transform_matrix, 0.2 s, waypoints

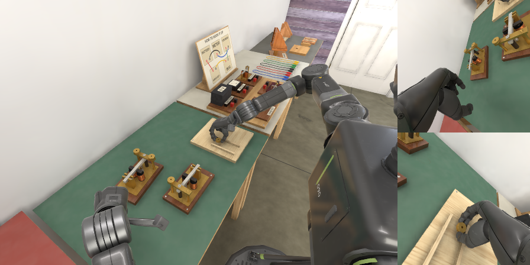R 403 -389 32, 0 0 -100, 97 -24 0, 22, tips 15 29 125, 24 65 126, 7 69 125, -10 40 66, -22 39 59. L 571 129 162, 33 2 -94, -45 88 -14, 25, tips 15 -19 124, 15 -74 125, 6 -44 75, -10 -40 66, -21 -39 60. Base. Camera 268 327 713, 23 -71 -66, -95 -32 0
right matrix: 0.235 0.972 0.002 0.403 0.972 -0.235 0.002 -0.389 0.002 0.001 -1.000 0.032; gripper: 0.022; thumb: 0.015 0.029 0.125; index: 0.024 0.065 0.126; middle: 0.007 0.069 0.125; ring: -0.010 0.040 0.066; little: -0.022 0.039 0.059
left matrix: -0.829 -0.448 0.334 0.571 -0.469 0.883 0.020 0.129 -0.304 -0.140 -0.942 0.162; gripper: 0.025; thumb: 0.015 -0.019 0.124; index: 0.015 -0.074 0.125; middle: 0.006 -0.044 0.075; ring: -0.010 -0.040 0.066; little: -0.021 -0.039 0.060
base: 0.000 0.000 0.000

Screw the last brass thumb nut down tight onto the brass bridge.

right matrix: 0.236 0.972 0.002 0.403 0.972 -0.236 0.002 -0.389 0.002 0.001 -1.000 0.032; gripper: 0.005; thumb: 0.016 0.039 0.122; index: 0.023 0.061 0.124; middle: 0.006 0.063 0.123; ring: -0.010 0.040 0.063; little: -0.021 0.039 0.056
left matrix: -0.829 -0.448 0.333 0.571 -0.469 0.883 0.020 0.129 -0.303 -0.140 -0.943 0.162; middle: 0.007 -0.043 0.074
